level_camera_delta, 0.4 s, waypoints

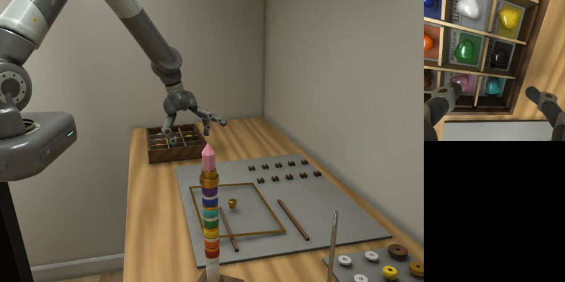R -92 417 1187, 22 97 9, 90 -24 35, 100, tips 0 -63 176, 30 123 159, 0 60 178, -30 125 156. Base. Camera 486, -1 35 94, 100 3 0

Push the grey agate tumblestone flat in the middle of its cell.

R497442508501482504499t500501500i500502498m500500500r500501500 B500500500
